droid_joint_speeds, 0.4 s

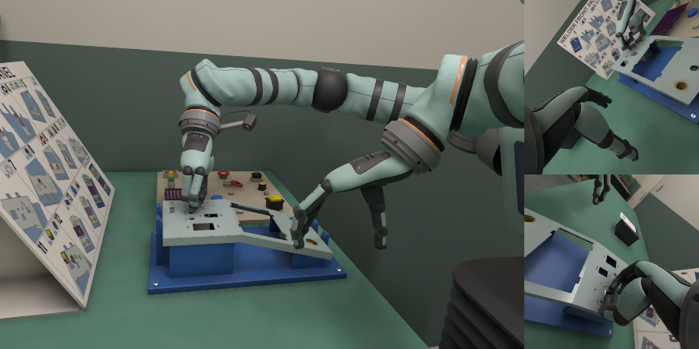R joints 107 55 -79 66 145 -74 -27, 671 -124 62, 0 0 -100, 23 97 0, 4, tips 15 26 90, 16 49 91, 6 37 60. L joints 127 59 -87 128 98 -95 125, 504 57 97, 4 0 -100, -100 7 -4, 81, tips 13 10 103, 17 -88 105, 3 -88 105. Torso joints 101. Base. Camera 661 447 294, -15 -94 -29, -99 13 7

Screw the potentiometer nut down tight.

[0.66, 0.26, -1.01, 0.93, -1.59, 1.11, 2.79, 0.99, 0.002, 0.008, -0.003, 0.002, -0.007, -0.005, 0.000, 0.000, -0.004, -0.01, 0.00, 0.00, -0.01, -0.01, 0.01, -0.01, 0.00, 0.000, 0.000, 0.000, 0.000, 0.000, 0.000, 0.000, 0.000, 0.000, 0.001, 0.000, 0.000, 0.000]
